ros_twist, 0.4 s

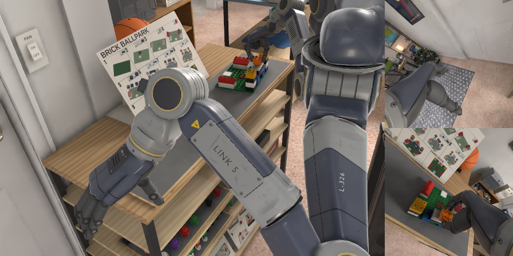R 311 -526 109, 0 0 -100, 96 -26 0, 26, tips 15 23 125, 24 63 126, 6 65 125, -10 43 56, -22 41 51. L 402 411 296, 0 0 -100, -82 -57 0, 96, tips 15 12 123, 21 -106 124, 4 -106 125, -13 -107 122, -28 -104 102. Base. Camera 144 747 755, 27 -75 -60, -96 -28 -9

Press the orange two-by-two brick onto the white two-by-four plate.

right_twist: {linear: {x: 0.003, y: -0.001, z: -0.017}, angular: {x: 0.07, y: -0.01, z: 0.04}}
right_gripper: {position: 0.011}
right_thumb: {thumb_x: 0.000, thumb_y: 0.000, thumb_z: 0.000}
right_index: {index_x: 0.000, index_y: 0.000, index_z: 0.000}
right_middle: {middle_x: 0.000, middle_y: 0.000, middle_z: 0.000}
right_ring: {ring_x: 0.000, ring_y: 0.000, ring_z: 0.000}
right_little: {little_x: 0.000, little_y: 0.000, little_z: 0.000}
left_twist: {linear: {x: 0.000, y: 0.000, z: 0.000}, angular: {x: 0.00, y: 0.00, z: 0.00}}
left_gripper: {position: 0.096}
left_thumb: {thumb_x: 0.000, thumb_y: 0.000, thumb_z: 0.000}
left_index: {index_x: 0.000, index_y: 0.000, index_z: 0.000}
left_middle: {middle_x: 0.000, middle_y: 0.000, middle_z: 0.000}
left_ring: {ring_x: 0.000, ring_y: 0.000, ring_z: 0.000}
left_little: {little_x: 0.000, little_y: 0.000, little_z: 0.000}
cmd_vel: {linear: {x: 0.000, y: 0.000}, angular: {z: 0.000}}
